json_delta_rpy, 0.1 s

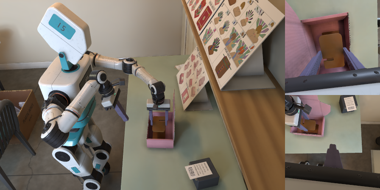R 409 -234 301, 38 0 -93, 0 -100 0, 0. L 552 -36 87, 0 0 -100, -100 -5 0, 74. Base. Camera 671 -1124 1171, -15 77 -62, 99 14 -6

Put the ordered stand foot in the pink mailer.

{"right": {"grip": 0.01}, "left": {"position": {"x": 0.0, "y": -0.1, "z": -13.5}, "grip": 0.46}}
